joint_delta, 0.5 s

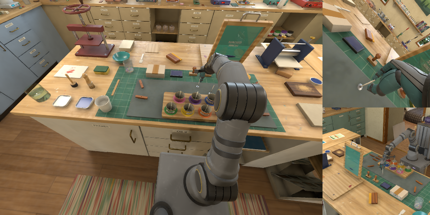R joints -6 25 -13 88 16 31 -15, 604 -18 78, 0 0 -100, 100 1 0, 8, tips 13 25 105, 13 53 106, 6 37 62. Torso joints 470. Base. Head 6 54. Camera 12 166 572, 58 6 -81, 10 -99 0

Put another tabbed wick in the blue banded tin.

R495495499508497497504492t500508500i501493500m500500500 B500500500
